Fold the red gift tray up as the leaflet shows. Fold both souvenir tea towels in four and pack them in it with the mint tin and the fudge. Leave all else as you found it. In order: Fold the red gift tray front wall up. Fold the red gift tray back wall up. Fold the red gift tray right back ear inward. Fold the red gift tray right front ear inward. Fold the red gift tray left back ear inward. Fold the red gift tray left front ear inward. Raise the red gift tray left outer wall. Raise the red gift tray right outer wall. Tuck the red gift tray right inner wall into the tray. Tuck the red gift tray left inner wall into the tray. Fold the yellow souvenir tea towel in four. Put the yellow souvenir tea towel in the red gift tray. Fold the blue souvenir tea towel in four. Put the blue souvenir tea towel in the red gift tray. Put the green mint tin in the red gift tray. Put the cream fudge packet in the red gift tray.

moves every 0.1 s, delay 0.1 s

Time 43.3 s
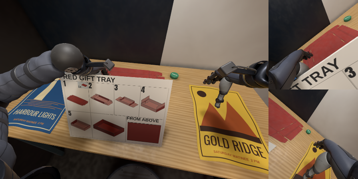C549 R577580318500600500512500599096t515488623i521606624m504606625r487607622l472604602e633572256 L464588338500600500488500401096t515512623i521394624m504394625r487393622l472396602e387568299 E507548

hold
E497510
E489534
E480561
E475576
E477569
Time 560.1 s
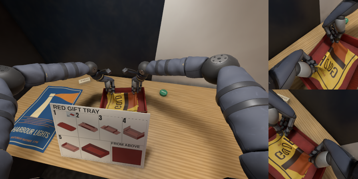C549 R500641369488592462480535591000t516537625i522551626m503550624r487547622l473549609e568554318 L463641367514590459460467414000t517460625i523446627m505449625r487453622l472451609e403556307 E500549

R500511507 L499511507
R501507504 L500507504501500500500
hold
R500500500
hold
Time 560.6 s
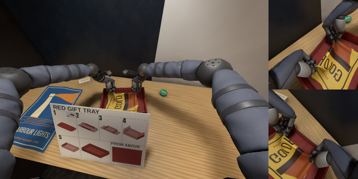C549 R500645371488592463480534592000t516537625i522551626m503550624r487547622l473549609e566558318 L463645370514591461460469414000t517460625i523446627m505449625r487453622l472451609e405559309 E500549

hold
hold
R500500503 L499500503
R500500505 L499500505
R500500506 L500500506
R500500506 L500500506
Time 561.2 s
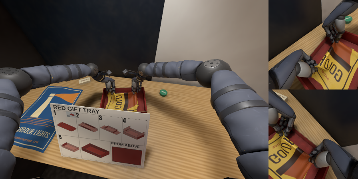C549 R500645373488592463480534592000t516537625i522551626m503550624r487547622l473549609e565559318 L462645371514591461460469413000t517460625i523446627m505449625r487453622l472451609e406560309 E500549

L500500504
hold
hold
hold
Rt503533484i497481491m502494497r500502500l499502500 Lt502468484i496520491m499508495r500498500l500499500
Rt501517492i499498498m501503499r500508500l498508501 Lt500486493i497506496m499499498r500492500l499493500
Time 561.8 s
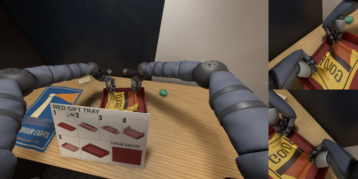C549 R500645374488592463480534592000t516537625i522551626m503550624r487547622l473549609e564560318 L462645373514591461460469414000t517460625i523446627m505449625r487453622l472451609e407560310 E500549

R501499500t499497499i499510500m501513501r500516501l499516501 L500499499t499506499i499492499m499488500r500481502l499482501
Rt498488500i499515500m500516501r500518500l499518500 Lt499514500i499486500m501487500r500482500l500481500
Rt498484501i499514499m500515501l501513499 Lt499517501i499487499m501485501r500488500
Rt499488501m500511500r500507499 Lt499513501m500492501r501492499
Rt500496500i500503499m500507500r500503500 Lt500504500i499498499m500497500r501494499
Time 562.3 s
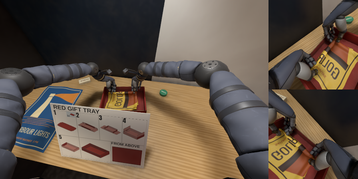C549 R500645374488592463480534592020t515530624i521565626m504565625r487565622l471567610e565559318 L462645373514591461460469413020t515470624i521434626m504436625r487435622l472432610e407560310 E500549

Rl501501500 Lr500497500
Ri500499500 Lt500499500
R500500499m500501500
R499499499m500499500 L500499499r500501500
R500499499i500499500m500498500 Lr500501500
R500498499m500496500 L500498500
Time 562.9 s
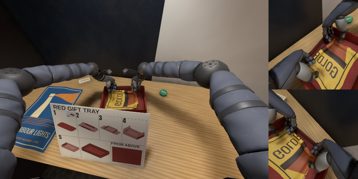C549 R500645374488592463480534592029t515526624i521568625m504571625r487568622l473570609e565559318 L462645372514591461460469414026t515474624i521432625m504432625r487431622l472430609e407560309 E500549

R500496500 L500496500
R500494501 L500494501
R500494501 L500494501
R500493502501500500500 L500493502
R500490503502500500500 L500490502501500500500
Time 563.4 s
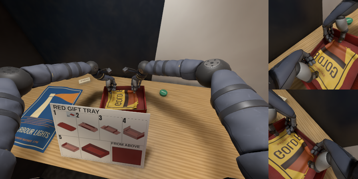C549 R500643374488592463480534592027t515526624i521567625m504568625r487568622l473570609e565558318 L462643373514591461460469414026t515474624i521432625m504432625r487432622l472430609e406559309 E500549

R500488503502500501500 L500488503502500500500
R500487503502500501500 L500487503503500500500
R500490503502500500500 L500490503
R500495501 L500495501
hold
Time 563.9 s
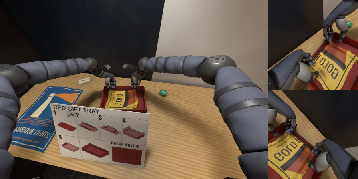C549 R500637376487593467480530593027t515526624i521567625m504568625r487568622l473570609e567555318 L462637375514592464460472413026t515474624i521432625m504432625r487432622l472430609e405556309 E500549

R500500500
hold
R501494498501497499500t500491500i500509500m500509500r500509500l500509500e501492500 L499495499t500509500i500491500m500491500r500491500l501491500
R502483494503492498500t500488500i500512500m500512500r500512500l500511500e506483499 L497486497t500512500i501488500m500488500r500488500l501488500
R503474492504488497500l500511500e510479498 L496480495e491484496
R504472490504487497500 L496478493i500495500
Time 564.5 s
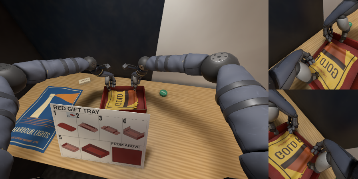C549 R501633374492595469473528592044t515517624i521576625m504577625r487577622l473578610e569549318 L462633374514592464461472413044t515482624i521423625m504424625r487423622l473421610e403552307 E500549

R504472490504487497500 L497477494
R504473491504487496500 L496479494
R505475490504487497500 L497479494
R508479487503486500500 L497479493
R510482485502484502500e523492493 L500480492501502501500
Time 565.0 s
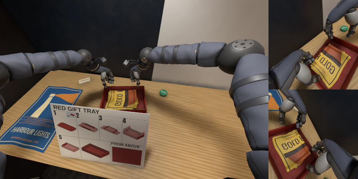C549 R504619369504597476453523585051t515514624i521579625m504580625r487580622l473582609e577540315 L460622370514592464460472413050t515486624i521421625m504421625r487420622l473419609e398546304 E500549

R511482485502484503500e524494492 L504481491502503502500
R511483484502485503500e525496491 L506482490503503502500
R511483484501485502500e523498491 L506483489503503502500
R511482485501484502500e521498491 L505482489503503502500
R511482485502484503500 L505482489502504502500
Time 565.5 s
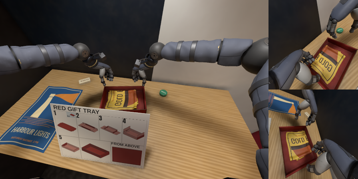C549 R509610362506598480431518570051t515514624i521579625m504580625r487580622l473582609e587538312 L461613366510594468457474413050t515486624i521421625m504421625r487420622l473419609e396540302 E500549

R511483485502485503500 L506482489502504502500e498486495
R511484484501485502500 L507482489503503502500e499485495
R511483485501484502500 L506482490503503502500e499486495
R511483485502484502500 L505483490502504502500
R511483485502485502500 L505482489502504502500
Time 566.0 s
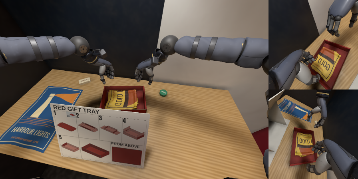C549 R515601354506599486413512547051t515514624i521579625m504580625r487580622l473582609e598538306 L464603360504596472453477415050t515486624i521421625m504421625r487420622l473419609e394532299 E500549

R511483484501485502500 L506482489503503502500
R511482484501484502500 L506482489503503502500
R511483484502484502500 L505483489502503502500
R511483485502485502500 L505483490502503502500
R511483485502485502500e510499492 L506482490503504502500
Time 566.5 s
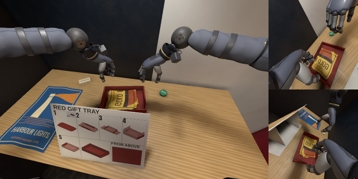C549 R521591345505600492402507517051t515514624i521579625m504580625r487580622l473582609e608540300 L467593354498597477448480417050t515486624i521421625m504421625r487420622l473419609e393526295 E500549

R511483485501485502500e509497492 L506482489503504502500
R511482485501484503500 L506482489502503502500
R511483484502484503500 L506483489502503502500e502487495
R511483485502485502500 L505483489503503503500
R511483485502485502500 L506483489503504503500
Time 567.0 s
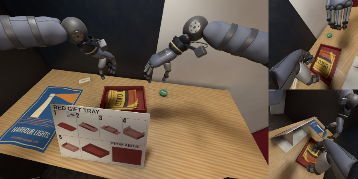C549 R527582337502600497400502491051t515514624i521579625m504580625r487580622l473582609e612539297 L470585349494598482444482419050t515486624i521421625m504421625r487420622l473419609e393521293 E500549

R511483485501485502500 L506482489502504502500
R509487488501488501500 L504487492501503501500
R504494495 L501493497
R500498499500498500500 L500499499500500500500
hold
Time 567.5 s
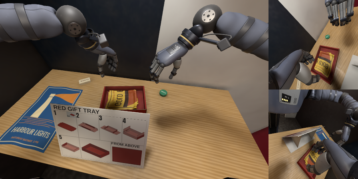C549 R531575331500600500405500469051t515514624i521579625m504580625r487580622l473582609e614539294 L472577345490599486440483422050t515486624i521421625m504421625r487420622l473419609e393517291 E500549

hold
B500500502
B500500507
B500500514
B500500522
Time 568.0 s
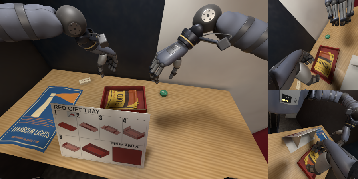C549 R531575331500600500405500469051t515514624i521579625m504580625r487580622l473582609e614539294 L472577345490598486441483422050t515486624i521421625m504421625r487420622l473419609e393517291 E500549

L498500500 B500500530
B500500537
R499500500 B500500543
B500500548
L499500500 B500500554
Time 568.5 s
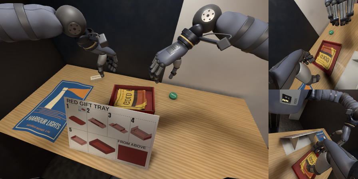C549 R531575331500600500405500469051t515514624i521579625m504580625r487580622l473582609e614539294 L472577345490598486441483422050t515486624i521421625m504421625r487420622l473419609e393517291 E500549

R499500500 B500500560
B500500566
L499500499 B500500570
B500500574
B500500577
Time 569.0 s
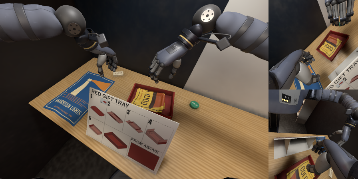C549 R531575331500600500405500469051t515514624i521579625m504580625r487580622l473582609e614539294 L471578345490598486441483422050t515486624i521421625m504421625r487420622l473419609e393517291 E500549

B500500580
B500500582
B500500583
B500500584
B500500585
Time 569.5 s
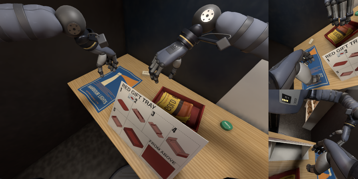C549 R531575331500600500405500469051t515514624i521579625m504580625r487580622l473582609e611539298 L471578345490598486441483422050t515486624i521421625m504421625r487420622l473419609e391517287 E500549

B500500584
B500500582
B500500581
B500500579
B500500575
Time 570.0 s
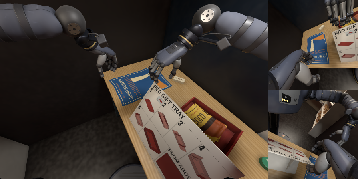C549 R531575331500600500405500469051t515514624i521579625m504580625r487580622l473582609e614539294 L471578345490598486440483422050t515486624i521421625m504421625r487420622l473419609e393517291 E500549

B500500571
B500500567
B500500562
B500500556
B500500550
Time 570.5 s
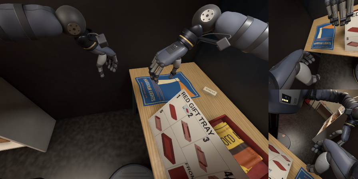C549 R531575331500600500405500469051t515514624i521579625m504580625r487580622l473582609e614539294 L471578345490598486440483422050t515486624i521421625m504421625r487420622l473419609e393517291 E500549

B500500544
B500500538
B500500531
L501500500 B500500524
R501500499 B500500516
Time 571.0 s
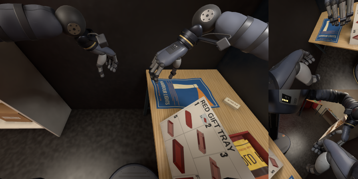C549 R531575331500600500405500469051t515514624i521579625m504580625r487580622l473582609e614539295 L471577345490599486440483422050t515486624i521421625m504421625r487420622l473419609e393517291 E500549

R502500499 L502500500 B500500509
B502500503
B510500500
B521500499
B533500499
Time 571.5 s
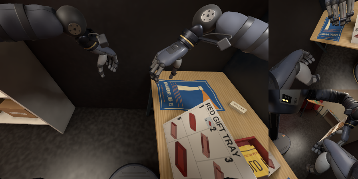C549 R531575331500600501405500469051t515514624i521579625m504580625r487580622l473582609e614540295 L472577345490599486441483421050t515486624i521421625m504421625r487420622l473419609e393518292 E500549

B544500499
R500502505 B553500499
L500501503 B558500500
B562500500
B564500500
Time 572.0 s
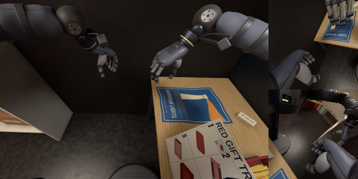C549 R531575331500600500405500469051t515514624i521579625m504580625r487580622l473582609e614539298 L472578345490598486441483421050t515486624i521421625m504421625r487420622l473419609e394517294 E500549

B564500499
B561500499
B556500500
B549500500
B540500500
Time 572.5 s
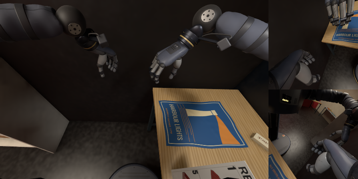C549 R531575331500600500405500469051t515514624i521579625m504580625r487580622l473582609e614539293 L472578345490598486441482422050t515486624i521421625m504421625r487420622l473419609e394517290 E500549

B529500500
B517500500
B506500498
B500500493
B499500483
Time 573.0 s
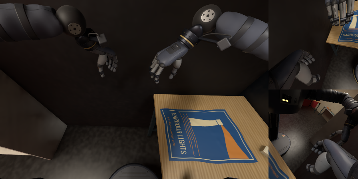C549 R531575331500600500405500469051t515514624i521579625m504580625r487580622l473582609e614539293 L472578345490598486440482422050t515486624i521421625m504421625r487420622l473419609e394517290 E500549

B500500470
R502501502 L502500502 B500500459
B500500450
R502500499500501500500 L502500500 B500500442
B500500435
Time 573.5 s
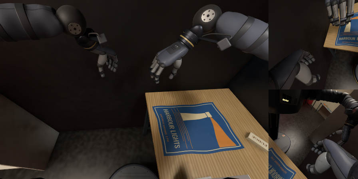C549 R531575331500600500405500469051t515514624i521579625m504580625r487580622l473582609e614539294 L472578345490598486440483422050t515486624i521421625m504421625r487420622l473419609e394517290 E500549

R501499498 L501499498 B500500429
B500500425
L501500501 B500500422
B500500421
B500500421
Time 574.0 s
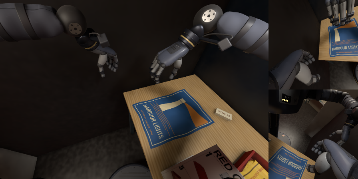C549 R532575331500600500405500470051t515514624i521579625m504580625r487580622l473582609e615539294 L472577345490598486441483422050t515486624i521421625m504421625r487420622l473419609e394517291 E500549

B500500423
B500500427
B500500433
B500500440
B500500447
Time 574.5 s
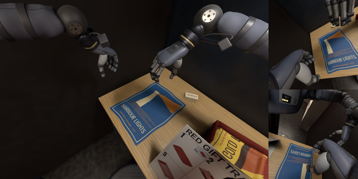C549 R532575331500600500405500470051t515514624i521579625m504580625r487580622l473582609e614539294 L472577345490598486441483422050t515486624i521421625m504421625r487420622l473419609e394517291 E500549

L499500499 B500500456
B500500467
R498500500 L498500499 B500500478
B500500489
L497500500
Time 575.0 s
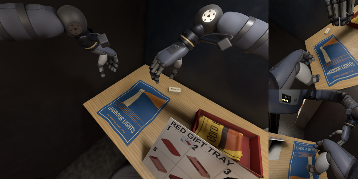C549 R531575331500600500405500470051t515514624i521579625m504580625r487580622l473582609e614539294 L472577345490598486441483422050t515486624i521421625m504421625r487420622l473419609e393517291 E500549

hold
hold
hold
hold
Re500495499
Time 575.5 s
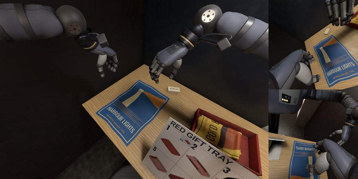C549 R531575331500600500405500470051t515514624i521579625m504580625r487580622l473582609e614539294 L472577345490598486441483422050t515486624i521421625m504421625r487420622l473419609e394518291 E500549

Re500484496
Re499477494
Re498477494
Re497477494
Re496477494
